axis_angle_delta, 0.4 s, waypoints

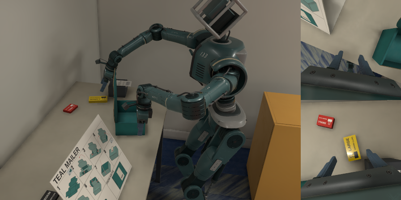R 633 -301 107, 41 -1 -91, 1 -100 2, 92. L 429 217 137, 11 -1 -99, -1 -100 1, 48. Base. Camera 499 1432 986, -8 -87 -49, -100 8 3

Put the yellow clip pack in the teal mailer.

right position: 2.3 -0.5 -8.7; rotation: 0.00 0.10 1.00 1.3; gripper: 8.4
left position: 0.0 0.0 0.0
base: 0.0 0.0 0.0
